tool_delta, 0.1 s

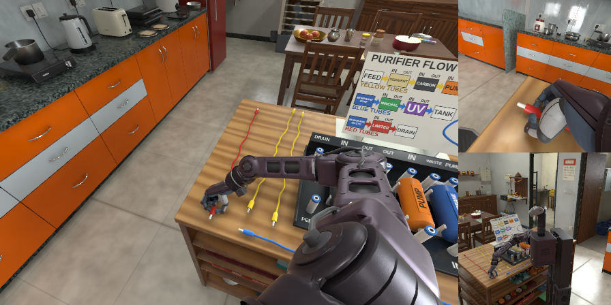R -53 611 329, -14 87 -47, -95 2 32, 3, tips 15 27 90, 15 48 91, 5 36 60, -8 34 54, -18 33 49. Base. Head -41 46. Camera 616, 0 72 70, 100 0 0

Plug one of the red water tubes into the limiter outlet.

R510499483500500500497t502519489i504482487m500500497r500500499l500500499 B500500500
